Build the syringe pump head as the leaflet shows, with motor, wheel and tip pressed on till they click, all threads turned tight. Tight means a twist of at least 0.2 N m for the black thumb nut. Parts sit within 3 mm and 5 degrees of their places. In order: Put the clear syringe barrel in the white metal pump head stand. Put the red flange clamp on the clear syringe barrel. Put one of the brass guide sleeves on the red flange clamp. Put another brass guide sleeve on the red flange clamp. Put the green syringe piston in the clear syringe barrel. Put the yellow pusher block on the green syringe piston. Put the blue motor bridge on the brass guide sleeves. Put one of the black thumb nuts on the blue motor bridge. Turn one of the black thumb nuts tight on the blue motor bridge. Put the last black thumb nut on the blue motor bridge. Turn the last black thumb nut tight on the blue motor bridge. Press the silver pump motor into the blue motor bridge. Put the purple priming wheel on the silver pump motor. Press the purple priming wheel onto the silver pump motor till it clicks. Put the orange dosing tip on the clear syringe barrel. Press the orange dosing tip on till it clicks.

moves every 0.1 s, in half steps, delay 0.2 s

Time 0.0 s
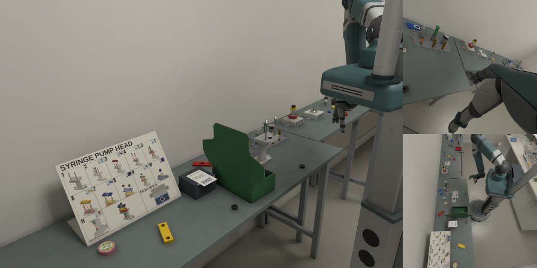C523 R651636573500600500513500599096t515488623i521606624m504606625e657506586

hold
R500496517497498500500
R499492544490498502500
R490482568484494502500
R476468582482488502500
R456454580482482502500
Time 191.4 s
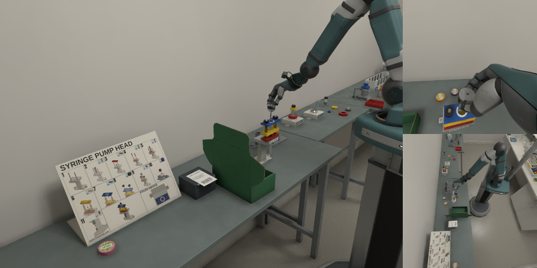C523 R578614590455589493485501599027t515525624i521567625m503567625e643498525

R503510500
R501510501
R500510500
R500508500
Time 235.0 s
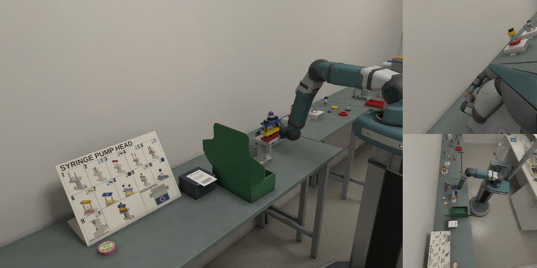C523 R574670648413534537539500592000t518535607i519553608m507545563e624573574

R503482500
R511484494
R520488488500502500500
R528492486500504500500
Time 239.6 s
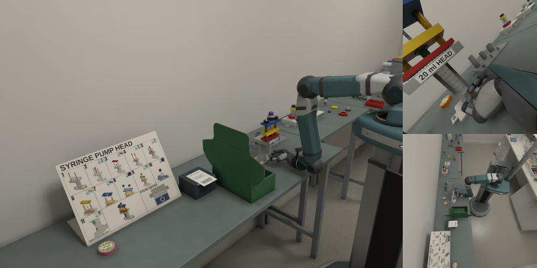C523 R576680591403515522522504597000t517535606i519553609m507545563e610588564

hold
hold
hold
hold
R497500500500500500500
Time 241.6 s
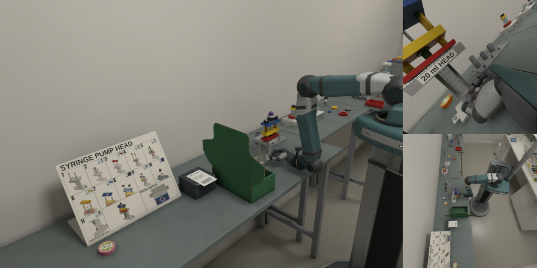C523 R576680591403515521522505597000t517535606i519553609m507545563e610587564

R496498501501500507500
R496500501502500510500
R496500501502500510500
R497498503503500506500
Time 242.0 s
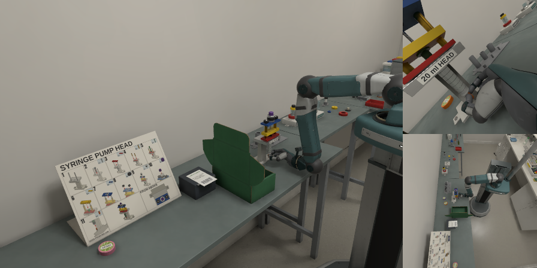C523 R575680591403511521522505597000t517535606i519553609m507545563e610589564

hold
hold
hold
hold
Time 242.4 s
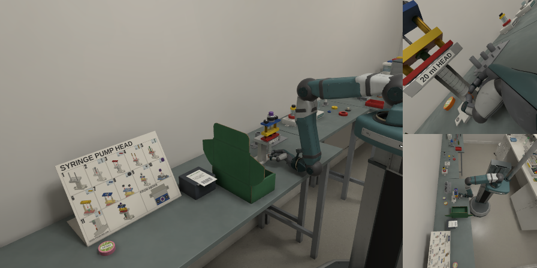C523 R575680591403508522522504597000t517535606i519553609m507545563e610590563

hold
R499496501
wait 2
Rt501504499i501495497
Rt500501500i500498499
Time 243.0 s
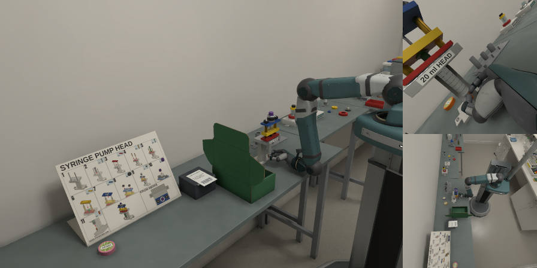C523 R575679591403508522522504597000t517535606i519553609m507545563e610590563

Rt500499500i500501500
Rt500497500i499503500
Rt500495500i499505500
Rt501495500
Rt501497500i500504500m500500501
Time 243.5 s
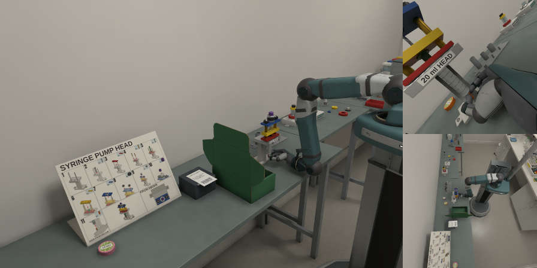C523 R575679591403508522522504597003t516532606i518556609m507545563e610590563

Rt501502500i500504499m500499505
R500500500499500499500m500498507
R501506499498500487500m499498508
R501512499498498476500m499500505
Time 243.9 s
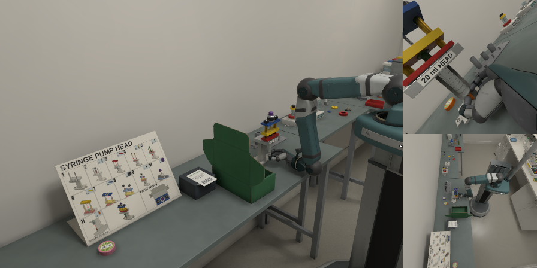C523 R575679591403508522522505597006t517532606i518561608m507544567e610590563

R500518497501496470500m500500503
R501520496500496472500t500500501i500499500m500500502
R501514499498498482500m500500502
R500504500
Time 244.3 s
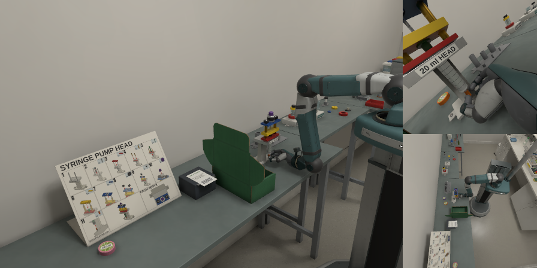C523 R575683590405526520521501598005t517532606i518562608m506543573e609586564

hold
R500500500501500499500
R500500500
R500500500500500500500
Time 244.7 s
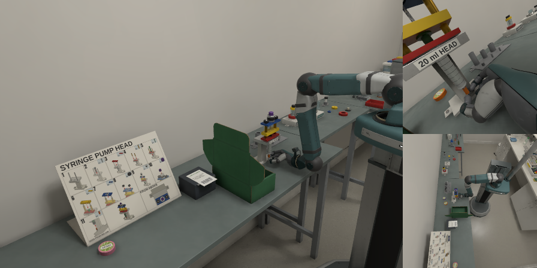C523 R576684590406529519520500598005t517532607i518561608m506543574e609585564

Rt500505500i500495500
hold
Ri500495500
Ri501495500
Rt500497500i501495500
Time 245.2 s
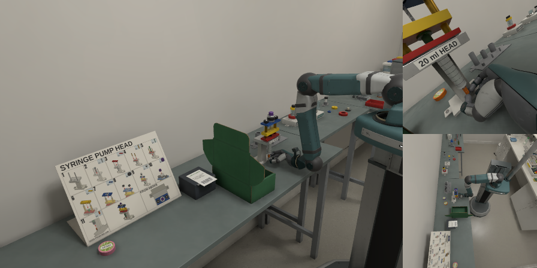C523 R576684590406529519520500598000t517536607i518557608m506543574e609585564

Rt500497499i500499499
Rt501505496i501495496m500500499
Rt502511494i502490493m500500497
Rt502515492i503487491
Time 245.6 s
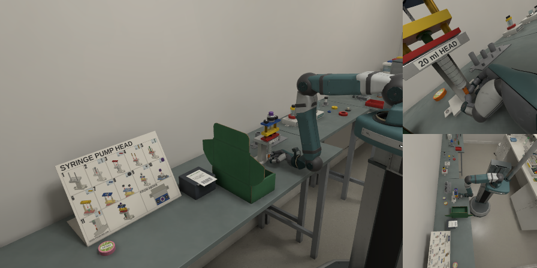C523 R576684590406529519520500598000t517534606i519554608m506543574e609585564

Rm500500497
R501496499t502514493i503487492m500500497
R501494499t501510495i502490494m500500497
R500490500t501507496i502491495m500500497
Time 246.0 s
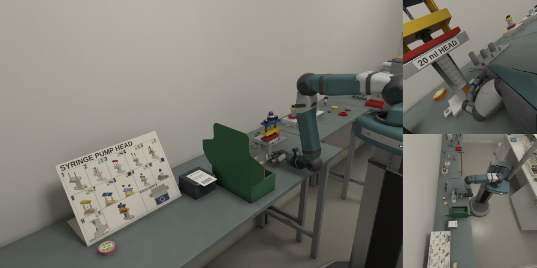C523 R576684590406529519520500598000t518539605i519552606m506543570e609585564

R500488500t501509494i502489493m500500497
R500486500t503511493i503487492m500500497
R500486500t503513491i503486490m500500497
R499486501t503515490i503484488
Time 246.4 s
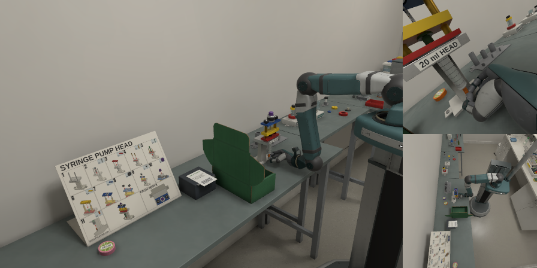C523 R576683590406529519520501598000t517539605i519552607m506543566e609584564

R499486501t503517489i504483487m500501498
hold
R499494501m500501499
R499500501
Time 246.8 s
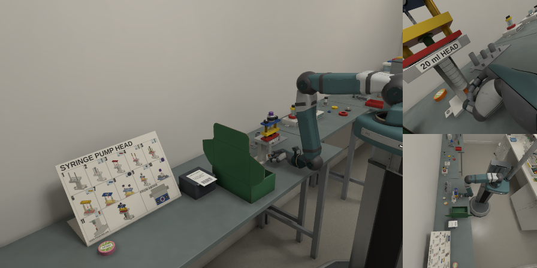C523 R576683590406530519520501598000t517540605i519552608m506544564e609583564

R499502501
hold
hold
Rt501509494i502490494
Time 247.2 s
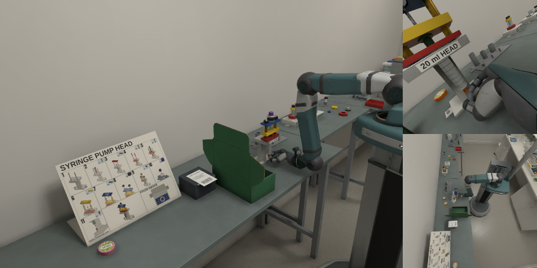C523 R576683590406529519520500598000t517540605i519552607m506545563e609584564

Rt499500500i500499500
R499500501t500498500i500502500
Rt500495500i500504500
Rt500489501i498511500m500499503
Rt500489502i498512500m500500506
Rt501494501i499508500m500500506
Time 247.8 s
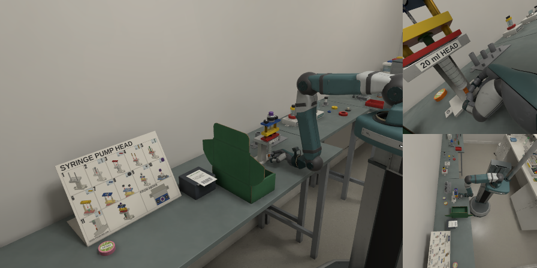C523 R576683590406529519520500598000t517537605i519556608m506545563e609584564

Rt501499500i500502500m500500506
R511496497500502500500i500499500m500499505
R530490493500504500500m500499504
R540486491500506500500
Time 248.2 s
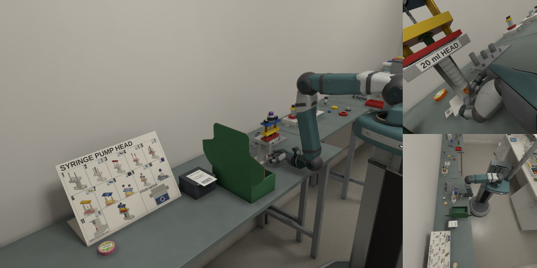C523 R576683590406529519520500598010t518529606i518565608m506544571e610584564

R540488491500506500500
R530492493500504500500
R516496496
hold
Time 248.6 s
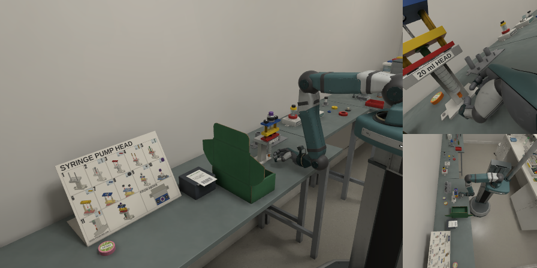C523 R583681589407529523524500597009t518530606i518564608m506543574e612583567

hold
R520482500500504497500t499494500i499506500
R541466498500508494500t497488501i498513500
R559462497500510494500t498488501
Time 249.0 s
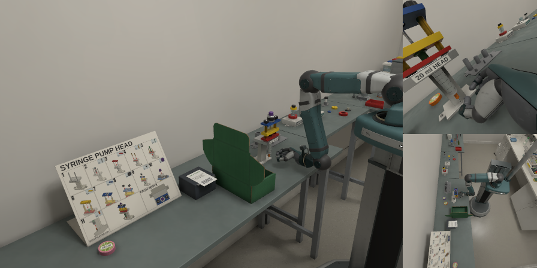C523 R585680588407530524525500597010t518529606i518565608m506543574e613582567

R566472495499514496500
R562486497497514497500
R551498497499512499500
R531502497
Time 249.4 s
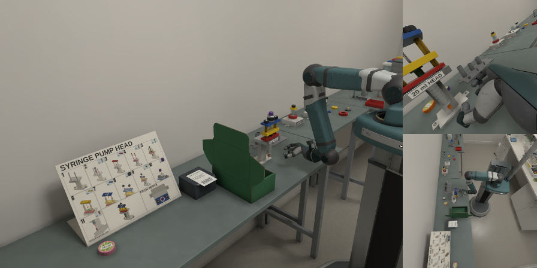C523 R597674588411533531533500595028t516517607i516577608m506543574e619576572

hold
hold
hold
R506498506490502499500
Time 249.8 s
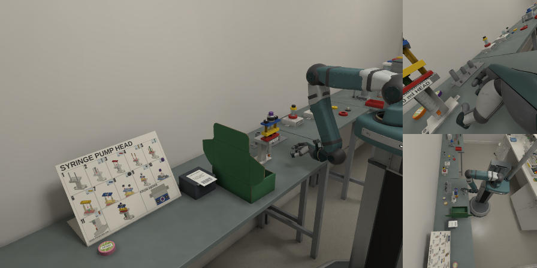C523 R603674588412534534536500593029t516516607i516577608m506543574e622578573

R510496510482506499500
R514492514475508497500
R517492517470510496500
R519490518466512495500
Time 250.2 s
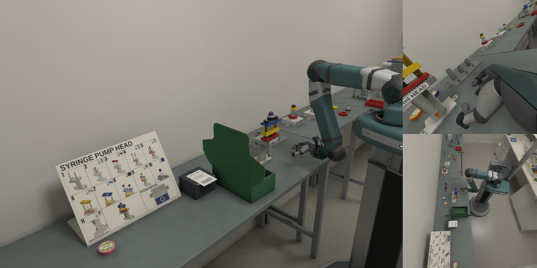C523 R605673589414539533540510591029t516516607i516577608m506543574e623571574

R519492515466512495500
R519492515467512496500
R517494517467514496500
R519498518465514496500
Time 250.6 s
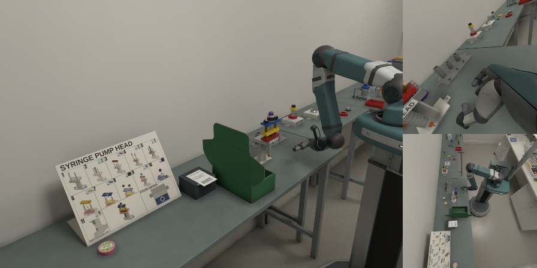C523 R608672593418549530548529583029t516516607i516577608m506543574e628556573

R519500518467514496500
R517502517467514496500
R516504515470514496500
R513506513476512496500
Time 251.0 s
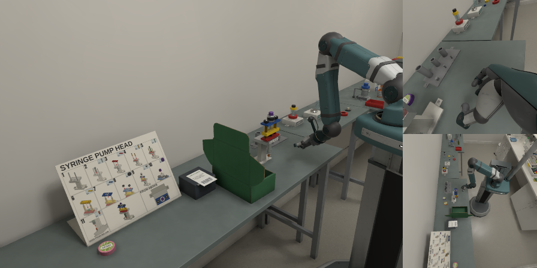C523 R612672596423558526557546568029t516516607i516577608m506543574e632544571

R510506510483508497500
R506504506490504499500
hold
hold
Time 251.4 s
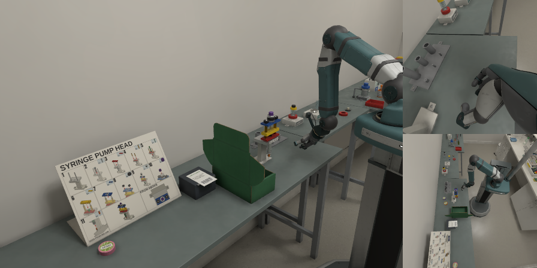C523 R614674598425562523562553558029t516516607i516577608m506543574e634540570

hold
hold
hold
hold
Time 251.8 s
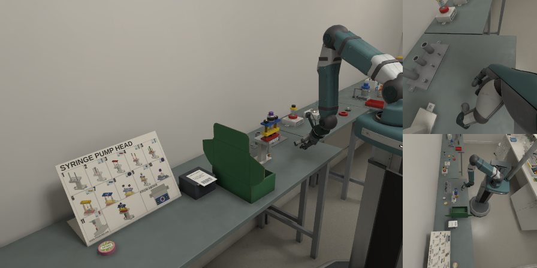C523 R614674598425562523562553557029t516516607i516577608m506543574e634539570

hold
hold
hold
hold
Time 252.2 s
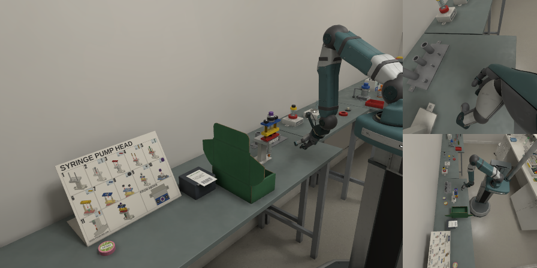C523 R614674598425562523562553557029t516516607i516577608m506543574e634539570

done
